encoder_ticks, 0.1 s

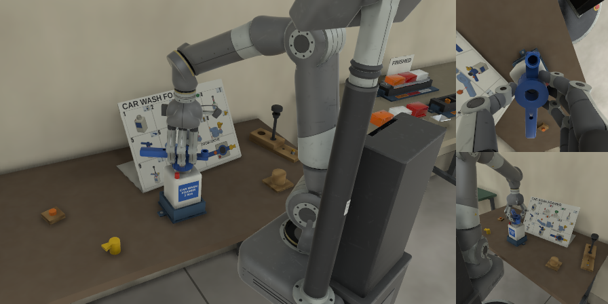R joints -16 5 -12 115 -18 72 -148, 490 36 204, 0 1 -100, -66 75 1, 55, tips 0 -40 175, 30 19 178, 0 38 178, -30 26 178. Torso joints 629. Base. Camera -362 815 911, 56 -64 -52, -73 -69 6
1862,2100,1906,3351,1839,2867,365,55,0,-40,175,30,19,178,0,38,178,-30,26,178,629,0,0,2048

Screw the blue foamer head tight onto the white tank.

1852,2101,1900,3351,1834,2868,607,40,0,-15,169,30,6,173,0,23,175,-30,11,174,629,0,0,2048
